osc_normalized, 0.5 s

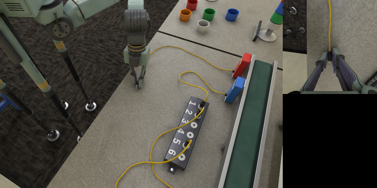R 581 -194 21, 1 -21 -98, 98 -20 6, 14. Camera 633 -666 634, -5 55 -83, 100 6 -1

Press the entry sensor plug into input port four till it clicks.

[0.014, -0.016, 0.129, 0.061, -0.105, -0.084, 1.00]
